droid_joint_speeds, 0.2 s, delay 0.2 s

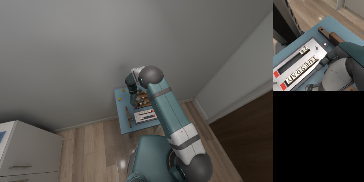R joints -40 63 83 61 -88, 409 254 92, 10 -70 -70, -70 45 -55, 22, tips 15 21 125, 15 73 125, 6 43 74. Torso joints 760. Base. Head 14 56. Camera 9 191 899, 54 14 -83, 25 -97 0

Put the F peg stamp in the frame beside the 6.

[0.06, 0.02, -0.13, 0.29, -1.82, 0.77, 0.000, 0.000, 0.000, 0.000, 0.000, 0.000, 0.000, 0.000, 0.000, 0.000, 0.000, 0.000, 0.00, 0.00, 0.00]
